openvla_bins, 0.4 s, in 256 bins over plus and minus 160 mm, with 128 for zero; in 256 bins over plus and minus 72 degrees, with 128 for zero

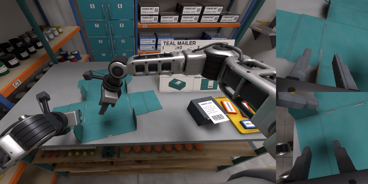R -154 65 473, -46 70 55, -24 -69 69, 40. L -268 96 460, -16 3 99, 97 -17 17, 40. Base. Head -15 45. Camera 499, 0 -71 -71

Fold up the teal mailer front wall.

128 128 128 128 128 128 92 131 139 129 134 127 129 93 128 128 128 128 128
